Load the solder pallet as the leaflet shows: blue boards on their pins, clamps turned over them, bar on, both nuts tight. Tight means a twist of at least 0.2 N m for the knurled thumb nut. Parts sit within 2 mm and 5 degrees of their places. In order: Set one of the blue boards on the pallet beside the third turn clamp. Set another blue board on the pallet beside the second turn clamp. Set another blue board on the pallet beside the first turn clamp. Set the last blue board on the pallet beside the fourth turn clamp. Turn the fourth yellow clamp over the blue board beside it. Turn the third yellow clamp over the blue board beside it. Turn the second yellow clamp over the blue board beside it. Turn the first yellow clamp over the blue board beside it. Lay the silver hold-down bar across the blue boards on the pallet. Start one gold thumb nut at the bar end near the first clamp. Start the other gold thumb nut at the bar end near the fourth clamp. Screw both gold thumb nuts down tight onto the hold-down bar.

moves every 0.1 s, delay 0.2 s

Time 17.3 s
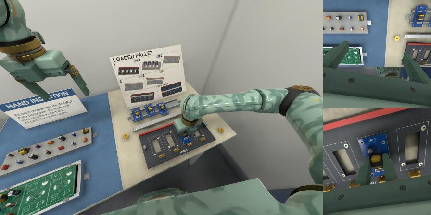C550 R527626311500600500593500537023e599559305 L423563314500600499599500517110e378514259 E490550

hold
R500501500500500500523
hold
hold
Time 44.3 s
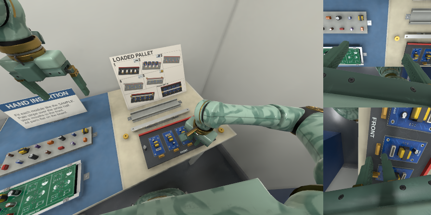C550 R535621300500600500437500578019e609569294 L424563314500600499599500517110e378514259 E490550

R496513498500510500500e496512496
R499507499500504500500
hold
hold
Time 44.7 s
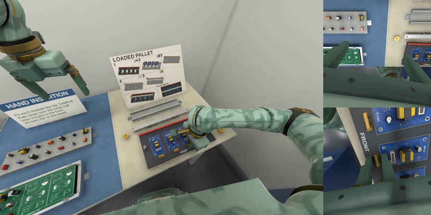C550 R532626298500600500463500593019e605573295 L423563314500600499599500517110e378514259 E490550

R500499500500500500481
hold
hold
hold
R500500500500496500500
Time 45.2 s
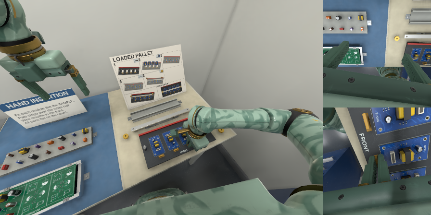C550 R532626298500600500464500593004e604573295 L423563314500600499599500517110e378514259 E490550

R500500500500481500500
R500500500500464500500
R500500500500453500500
R500500500500449500500
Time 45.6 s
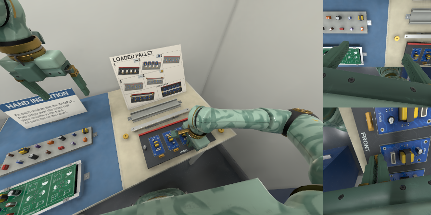C550 R532626298500600500453500588005e605573295 L423563314500600499599500517110e378514259 E490550

R500500500500448500500
R500500500500448500500e500506497
R500500500500452500500
R500500500500458500500
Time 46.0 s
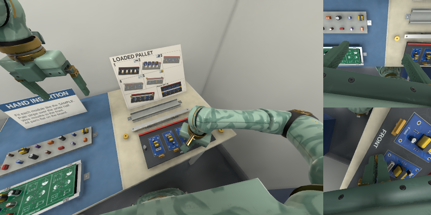C550 R532626298500600500406500535005e605574295 L423563314500600499599500517110e378514260 E490550

R500500500500468500500
R499500500500479500500
R499500500500489500500
hold
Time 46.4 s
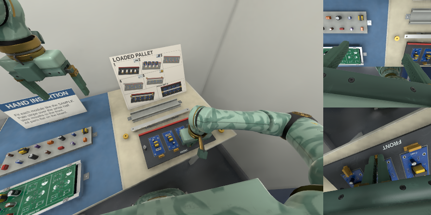C550 R532626298500600500403500474005e605575294 L423563314500600499599500517110e378514259 E490550

hold
R500500500500500500500
hold
hold
hold
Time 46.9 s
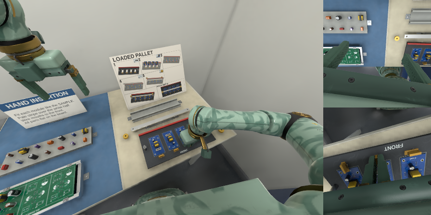C550 R532626298500600500407500464005e605576293 L423563314500600499599500517110e378514259 E490550

R500500500500500500500
hold
hold
hold
R500500500500500500514
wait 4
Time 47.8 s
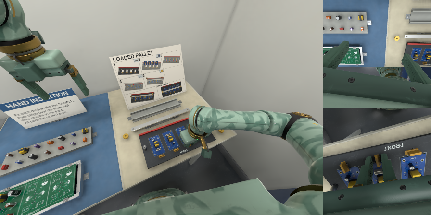C550 R532626298500600500407500464019e605576293 L424563314500600499599500517110e378514259 E490550

R498494499500505500500
R496485498500511500500
R491484497500522500500
R486491495500536500500
R483497493500544500500
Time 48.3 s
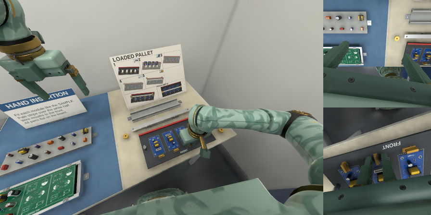C550 R531623298500600500404500471019e604574295 L423563314500600499599500517110e378514259 E490550

R482499492500547500500
R482500492500548501500e481500512
R482500493500548501500e481500511
R483500493500546501500e481499510
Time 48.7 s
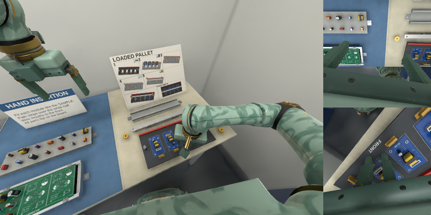C550 R525621295500600500404500529019e597571302 L424563314500600499599500517110e378513259 E490550

R483502493500545500500e481498510
R487507494500535500500e485503505
R492513496500521500500
R497513498499509501500
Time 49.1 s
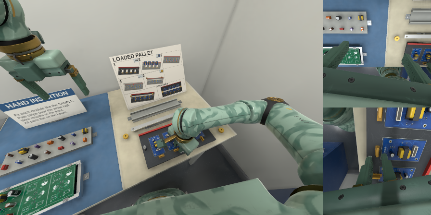C550 R517622292500600500445500583019e589571306 L424563314500600499599500517110e378513259 E490550

R500506499500503501500
hold
hold
R500500500500500500481
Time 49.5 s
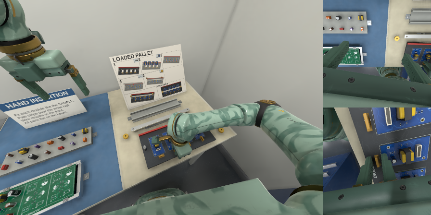C550 R515626292500600500463500593019e587574305 L424563314500600499599500517110e378514259 E490550

hold
hold
hold
hold
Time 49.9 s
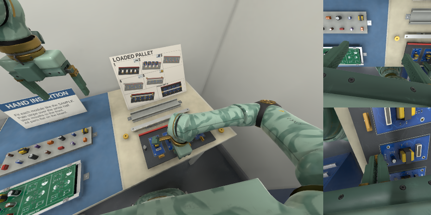C550 R516626292500600500463500593004e587574305 L424563314500600499599500517110e378514259 E490550

R500500499500488500500
R500500499500470500500
R500500499500456500500
R500500500500450500500e500507496
R500500500500448499500
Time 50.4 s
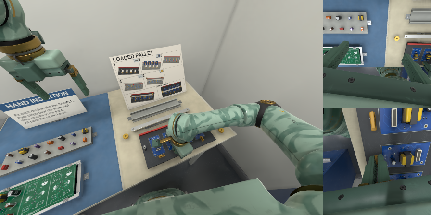C550 R515626292500600500445500583005e587574305 L423563314500600499599500517110e378514259 E490550

R500500500500448500500
R500500500501450500500
R499500500501455500500e500507495
R499500500501464500500
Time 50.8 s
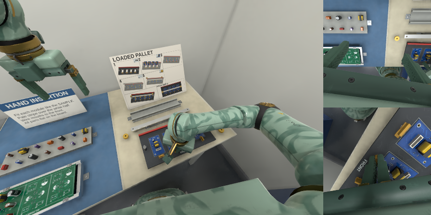C550 R516626291500600499405500532005e587576304 L424563314500600499599500517110e378513259 E490550

R499500500501475500500
R499500500501485500500
hold
hold
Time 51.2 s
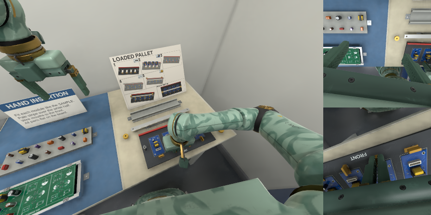C550 R515626292500600499404500473005e587578303 L423563314500600499599500517110e377514259 E490550

R500500500500500500500
hold
hold
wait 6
R500500500500500500514
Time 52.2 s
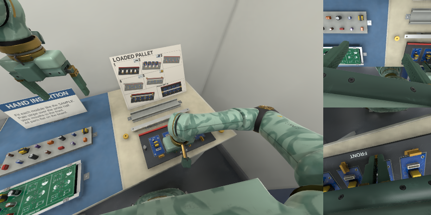C550 R516626292500600499407500464005e587579303 L423563314500600499599500517110e378514259 E490550

hold
hold
hold
R499497499500502500500
R497489498500508500500
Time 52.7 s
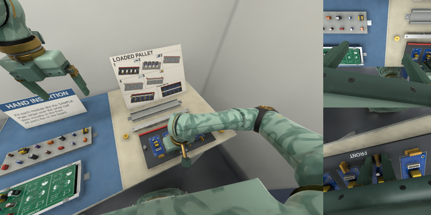C550 R516626292500600500407500464019e587579303 L424563314500600499599500517110e378514259 E490550

R493484497501517500500
R488488495500530500500
R484494494500541501500
R483498493500546501500e480494509
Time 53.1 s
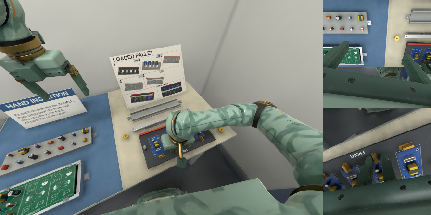C550 R514623291500600500403500476019e585575305 L423563314500600499599500517110e378514259 E490550

R482499493500548500500e478495508
R482499492499548500500e477494508
R482500492499547501500e478493508
R483502493500546501500e480495506
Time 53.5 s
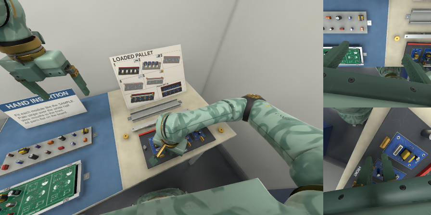C550 R507621289500600500408500540019e576572310 L423563314500600499599500517110e378514259 E490550

R485505494500540500500e482498503
R491511495500527500500
R496514498500514500500
R499509499
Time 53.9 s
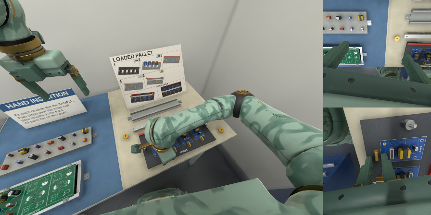C550 R499623285500600500456500590019e567570312 L424563314500600499599500517110e378514259 E490550

hold
hold
hold
R500500500500500500481
hold
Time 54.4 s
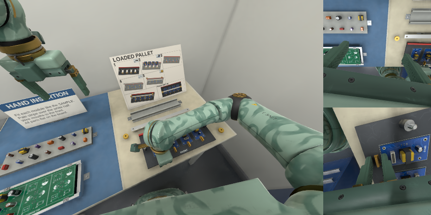C550 R499626285500600500463500593019e566572312 L424563314500600499599500517110e378514259 E490550

hold
hold
hold
R500499500500487500500
R500499500500468500500
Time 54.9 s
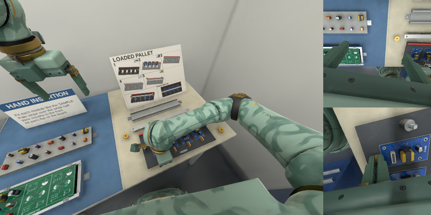C550 R499626285500600500463500593005e566572311 L423563314500600499599500517110e378514259 E490550

R500499500500455500500e502508496
R500499500500449500500
R500499500500448500500
R500499500500448500500e502509495
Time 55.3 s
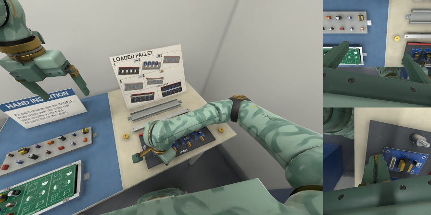C550 R499626285500600500423501564005e567574311 L423563314500600499599500517110e378514259 E490550

R500499500500451500500
R499499500500455500500
R499499500500464500500
R499499500500475500500
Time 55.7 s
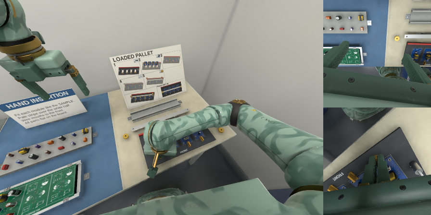C550 R499626285500600500400500496005e567577309 L423563314500600499599500517110e378514259 E490550

R499499500500486500500
hold
hold
R500500500500500500500
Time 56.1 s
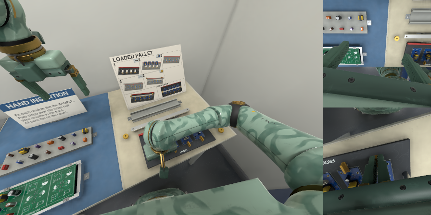C550 R499626285500600500407500464005e567578308 L423563314500600499599500517110e378514259 E490550

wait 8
R500500500500500500539
hold
hold
hold
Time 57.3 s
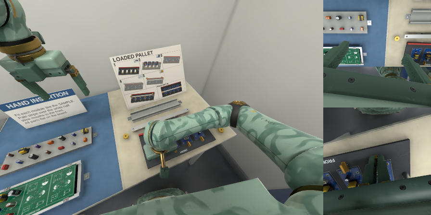C550 R499626285500600500407500464007e567578308 L423563314500600499599500517110e378514259 E490550

R500494499
R499482500500501501500
R497472506500507501500
R493468519500521500500
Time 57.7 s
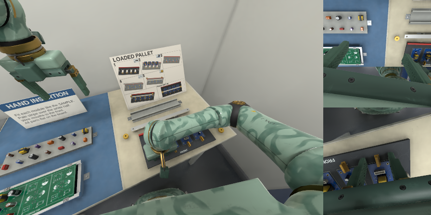C550 R499626285500600500407500464044e567578308 L423563314500600499599500517110e378514259 E490550

R488473532500534500500
R485484541499543500500e495480508
R484495545499548500500
R484499547500550500500
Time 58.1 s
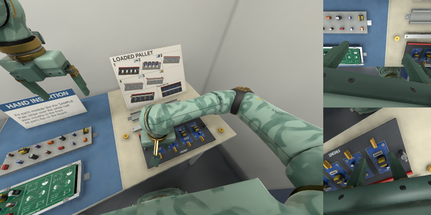C550 R496614293500600500400500491044e565566314 L423563314500600499599500517110e378514259 E490550

R484499547501549500500
R484499546501548500500
R486500541501543501500e486494502
R490500531501533501500
